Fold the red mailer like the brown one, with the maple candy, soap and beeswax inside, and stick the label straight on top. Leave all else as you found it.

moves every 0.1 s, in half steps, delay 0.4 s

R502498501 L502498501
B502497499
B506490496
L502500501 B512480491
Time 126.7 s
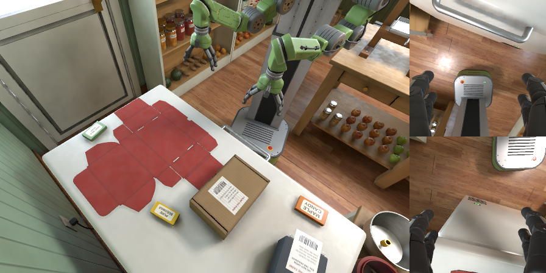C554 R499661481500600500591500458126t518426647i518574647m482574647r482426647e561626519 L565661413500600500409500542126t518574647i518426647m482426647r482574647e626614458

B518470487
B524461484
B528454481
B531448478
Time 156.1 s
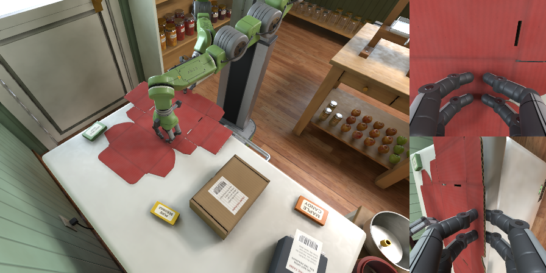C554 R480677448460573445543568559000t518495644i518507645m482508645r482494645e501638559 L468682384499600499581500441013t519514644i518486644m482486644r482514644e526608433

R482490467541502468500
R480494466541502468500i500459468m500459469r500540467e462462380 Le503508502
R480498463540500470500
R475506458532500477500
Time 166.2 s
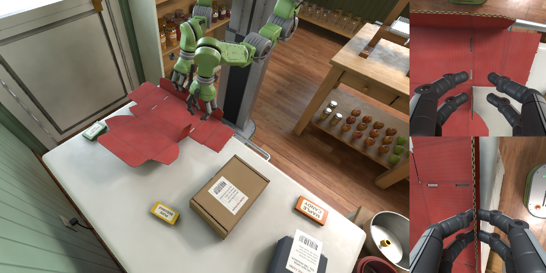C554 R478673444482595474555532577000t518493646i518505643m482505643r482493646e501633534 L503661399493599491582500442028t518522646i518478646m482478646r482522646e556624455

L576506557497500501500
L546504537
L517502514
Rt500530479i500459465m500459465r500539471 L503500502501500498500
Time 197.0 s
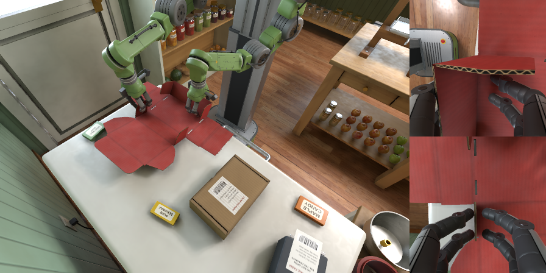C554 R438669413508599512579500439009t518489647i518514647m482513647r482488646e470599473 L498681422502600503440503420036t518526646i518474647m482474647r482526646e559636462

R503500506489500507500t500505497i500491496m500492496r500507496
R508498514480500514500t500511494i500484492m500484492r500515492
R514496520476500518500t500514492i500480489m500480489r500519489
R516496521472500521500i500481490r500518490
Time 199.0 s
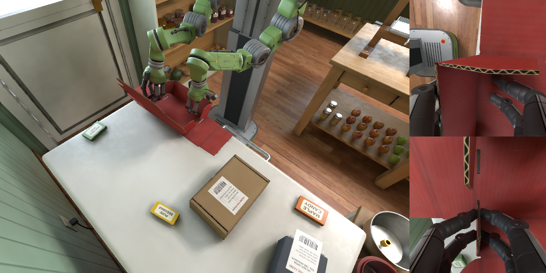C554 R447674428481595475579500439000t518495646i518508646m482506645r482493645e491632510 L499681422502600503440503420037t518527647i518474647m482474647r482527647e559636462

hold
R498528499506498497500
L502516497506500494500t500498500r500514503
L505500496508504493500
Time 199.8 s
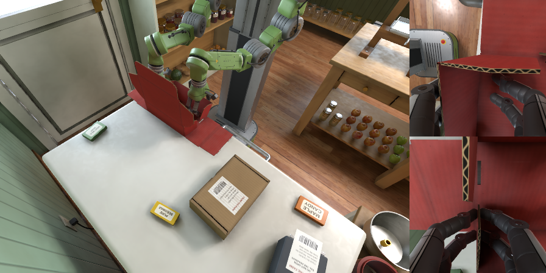C554 R448678429485597481579500439000t518495646i518508646m482506645r482493644e490631508 L499681422502600503439504421038t518528648i518474647m482474647r482528647e559636462

L519422520500492500500r500488498
L511432501496474500500
Re496504495 L501452482492458502500r500496499e506454501
L494472469491448504500e502480497
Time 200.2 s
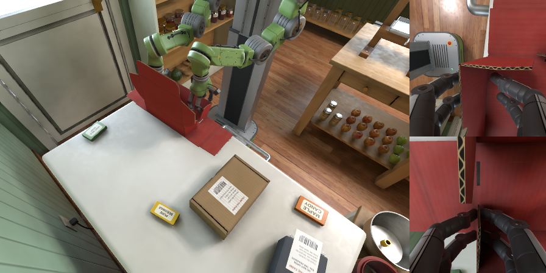C554 R448678428485597481580500439000t518495646i518508646m482506645r482493644e490631508 L502673424505600506438508422036t518526647i518474647m482474647r482538649e560630463

Re497504494 L491486463492442507500e494502490
L492492461492442507500
L490492460493442508500
L489496462497440505500
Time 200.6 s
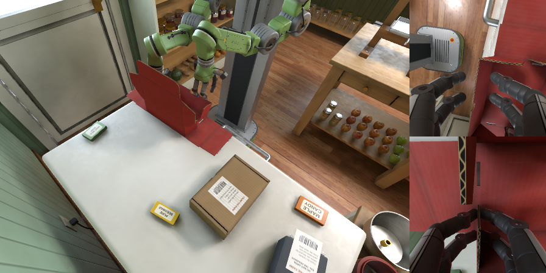C554 R448678428485597481580500439000t518495646i518508646m482506645r482493644e490631508 L505659425503600503452504412036t518526647i518474647m482474647r482527647e563619465

L490500465498440503500
L490504465501442503500
L490506465502442501500
L490508465503440499500
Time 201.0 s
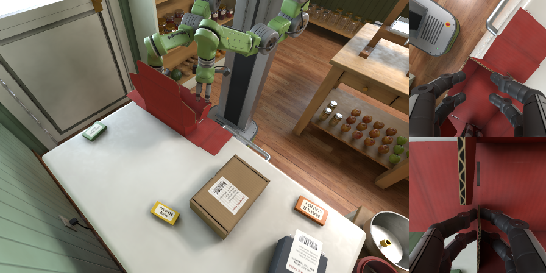C554 R448678428485597481579500439000t518495646i518508646m482506645r482493644e490631508 L503656417497600498494497400036t518526647i518474647m482474647r482526647e562619463

L489510466504440498500
L489508466505440498500
L492520470503450499500
L495542481500468500500
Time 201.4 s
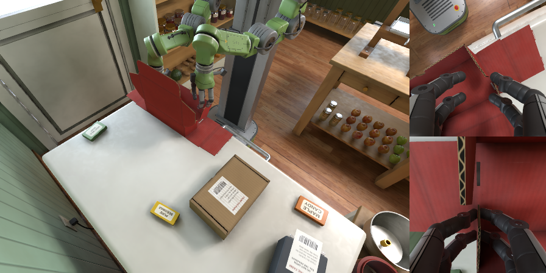C554 R448678428485597481579500439000t518495646i518508646m482506645r482493644e490631508 L501657409497600497538498408036t518526647i518474647m482474647r482526647e559616458

L498560492500484500500
L499566497
L500554500
L500528500
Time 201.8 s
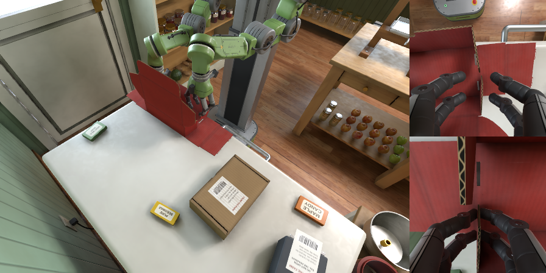C554 R448678428485597481579500439000t518495646i518508646m482506645r482493644e490631508 L499660402500600500573500432036t518526647i518474647m482474647r482526647e555612453

hold
hold
hold
L498502499500498500500t500495500i500505500m500505500r500495500
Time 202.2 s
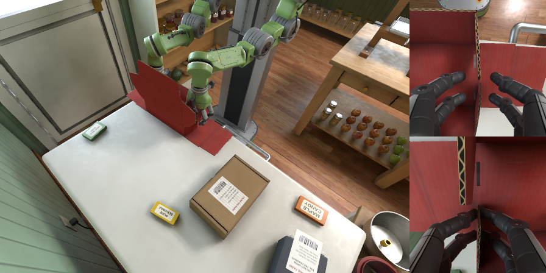C554 R448678428485597481579500439000t518495646i518508646m482506645r482493644e490631508 L499672401500600500578500438036t518526647i518474647m482474647r482526647e555618452

L498502496
Lt500495500i500505500m500505500r500495500
Lt500495500i500505500m500505500r500495500
Lt500495500i500505500m500505500r500495500
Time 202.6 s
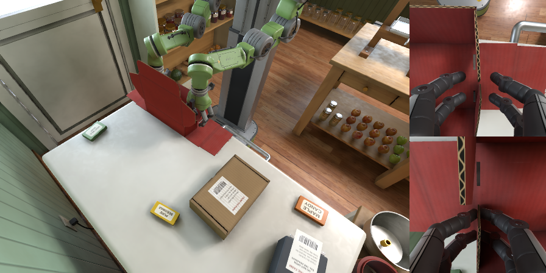C554 R448678428485597481579500439000t518495646i518508646m482506645r482493644e490631508 L499673401500600500578500438035t518526647i518474647m482474647r482526647e555619453

Lt500495500i500505500m500505500r500495500
Lt500495500i500505500m500505500r500495500
Lt500495500i500505500m500505500r500495500
Lt500495500i500505500m500505500r500495500
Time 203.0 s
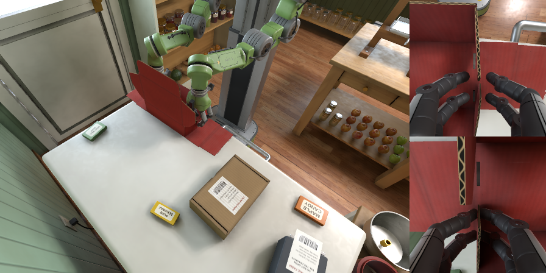C554 R448679428485597481579500439000t518495646i518508646m482506645r482493644e490631508 L498673400500600500579500438022t518519647i518481647m482480647r482520647e554619452

Lt500495500i500505500m500505500r500494500
Lt500495500i500505500m500505500r500494500
Lt500495500i500505500m500505500r500494500
Lt500496500i500505500m500505500r500494500
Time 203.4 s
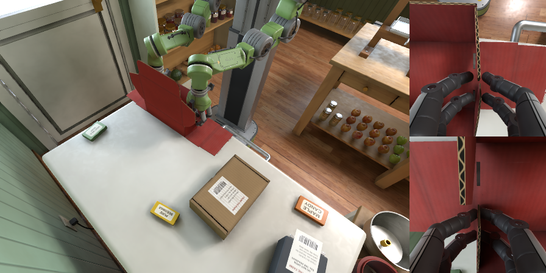C554 R448679428485597481579500439000t518495646i518508646m482506645r482493644e490631508 L498673400500600500579500438010t518512647i518486647m482486647r482514647e554619452

L497502501t500498499i500503499m500503499r500496499
L494510499496500502500t500494496i500510495m500510495r500490495
L490518494493500505500t500489494i500517491m500516491r500484491
L488524493492500507500t500487494i500518491m500518491r500482491
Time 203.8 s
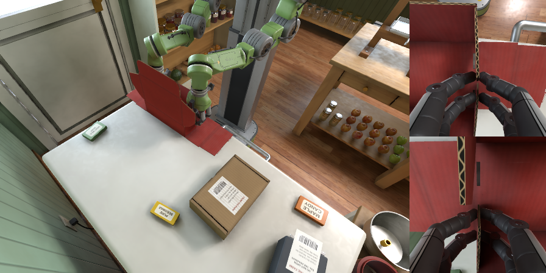C554 R448679428485597481579500439000t518495646i518508646m482506645r482493644e490631508 L498673400500600500579500438000t518507647i518491647m482491647r482508647e554619452

L489530496492500507500t500488494m500516492r500483491
L491536500492500507500
R501522503 L491540500492500507500
L493546501492500507500m500516493
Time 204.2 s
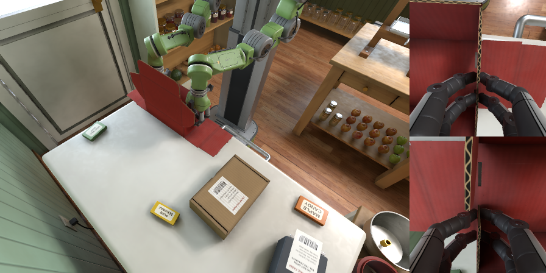C554 R448679428485597481579500439000t518495646i518508646m482506645r482493644e490631508 L497675399497600496579500438000t518506646i518493646m482493646r482507646e555620453

L496546502493500505500
L498538503
hold
hold
